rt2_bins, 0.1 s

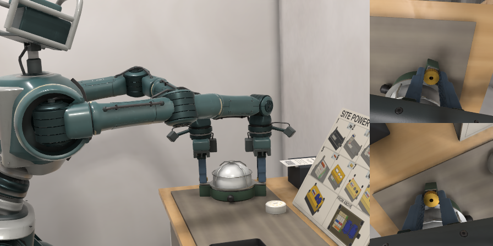R 632 -94 66, 0 0 -100, -33 -95 0, 25. L 478 -20 65, 1 0 -100, 31 95 0, 25. Base. Camera -58 -1662 545, 28 94 -18, 95 -29 -5

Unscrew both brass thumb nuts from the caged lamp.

0 128 128 128 128 128 173 221 128 128 128 128 129 174 221 128 128 128
